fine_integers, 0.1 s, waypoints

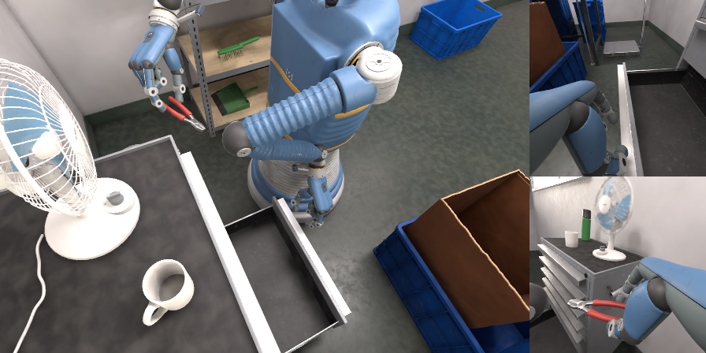R 590 5 793, 0 47 -88, 85 46 25, 27, tips 27 40 198, 27 113 200, 11 72 101, -19 69 90. L 215 359 250, 44 -3 -90, 24 -96 15, 35, tips 28 -33 185, 28 -117 187, 10 -70 119, -18 -64 106. Camera 651 765 1453, -26 -47 -84, -90 44 3
58998,491,79286,-13863,-24802,-6177,2659,2651,4013,19765,2701,11292,19950,1084,7231,10146,-1865,6874,8985,21528,35914,24984,29423,4118,6838,3472,2769,-3261,18473,2835,-11675,18701,1017,-6971,11944,-1846,-6441,10643

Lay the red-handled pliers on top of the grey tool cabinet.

61674,5000,86337,-15771,-22980,-6656,1076,3122,7606,18661,3214,7885,18947,1089,7144,10137,-1861,6791,9068,18700,40405,21976,30452,566,7559,3539,2769,-3259,18466,2882,-11577,18607,1014,-6972,11958,-1849,-6436,10610
